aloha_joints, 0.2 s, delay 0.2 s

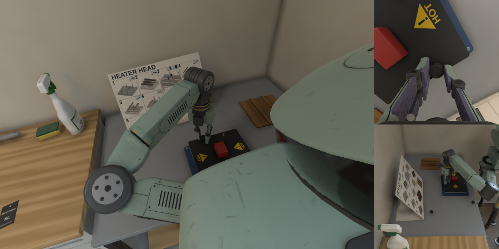R joints -77 105 65 127 63 100 -21, 560 54 936, 0 0 -100, 57 82 0, 24. Torso joints 579. Base. Camera 106 176 1459, 71 -10 -69, -25 -96 -11
[-1.340, 1.829, 1.133, 2.214, 1.097, 1.745, -0.366, 0.20, 0.579, 0.000, 0.000, 0.000]

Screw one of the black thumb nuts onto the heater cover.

[-1.335, 1.821, 1.134, 2.217, 1.102, 1.749, 0.598, 0.16, 0.579, 0.000, 0.000, 0.000]
